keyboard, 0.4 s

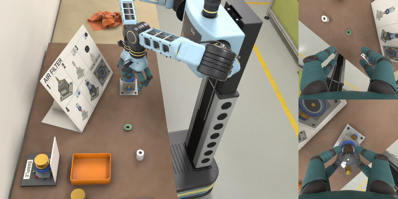R -14 995 1153, 0 100 0, 77 0 64, 31, tips 19 -23 129, 19 24 130, -19 24 130, -19 -24 130. L 15 832 904, 0 100 0, -76 0 65, 60, tips 19 38 131, 19 -38 131, -19 -38 131, -19 38 131. Base. Camera 1109, 6 72 70, 100 -8 0

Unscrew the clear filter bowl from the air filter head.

R> w1 q49 x15 thumb 0 -1 0 index 0 1 1 middle 0 2 1 ring 0 -2 1 L> x1
